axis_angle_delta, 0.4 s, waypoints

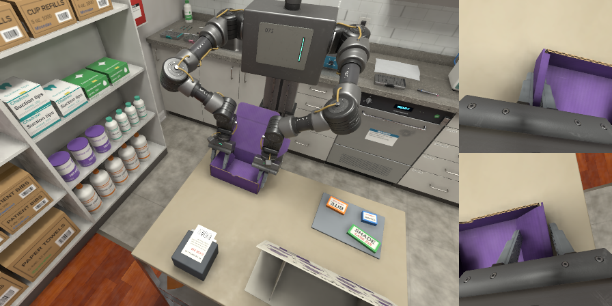R 482 -154 51, 44 -3 -90, -11 -99 -2, 50. L 508 54 29, 47 -5 -88, -11 -99 0, 9. Base. Camera 1163 140 895, -65 -23 -72, -34 94 1

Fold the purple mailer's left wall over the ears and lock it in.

right position: 0.3 -1.8 -1.5; rotation: -0.48 -0.86 -0.14 3.3; gripper: 5.0
left position: 0.1 -0.1 -0.3; rotation: -0.07 -0.99 -0.16 1.2; gripper: 0.0
base: 0.0 0.0 0.0
